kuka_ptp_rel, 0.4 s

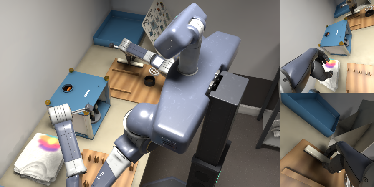R joints 40 47 -39 45 -8 -72 72, 569 -521 841, 0 0 -100, 20 -98 0, 16, tips 15 30 124, 24 61 125, 6 61 125, -10 41 58, -21 41 53. L joints 69 68 -69 116 77 -80 0, 434 208 1084, 0 0 -100, -78 63 0, 34, tips 15 -22 124, 21 -71 125, 4 -71 125, -12 -72 121, -27 -73 109. Torso joints 647. Base. Camera -188 720 2055, 34 -61 -72, -87 -48 0

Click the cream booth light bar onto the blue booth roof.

R: PTP_REL {A1 2.70, A2 -2.06, A3 -0.04, A4 15.85, A5 1.28, A6 -9.09, A7 -8.71}
R: GRIP(1.2)
R: SET_ring({ring_x -0.4, ring_y 0.8, ring_z -1.0})
R: SET_little({little_x -0.3, little_y 1.0, little_z -1.7})
